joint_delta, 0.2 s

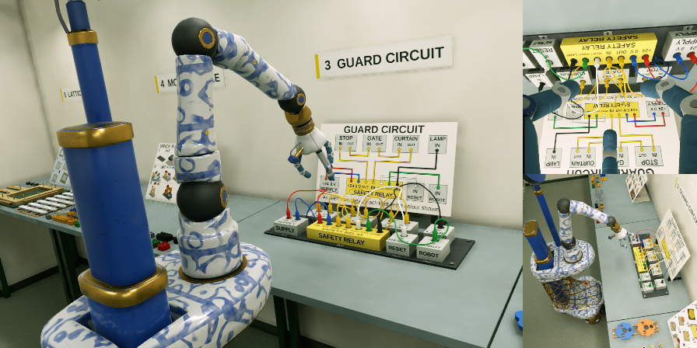R joints -26 2 -32 124 7 27 -68, 503 -38 1012, 46 -2 -89, 49 84 24, 74, tips 0 -45 147, 40 23 147, -39 23 146. Torso joints 499. Base. Camera -554 -710 1322, 74 63 -24, 63 -77 -12

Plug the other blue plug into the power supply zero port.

R534487487542572459352501t500500500i500500500m499500500 B500500500
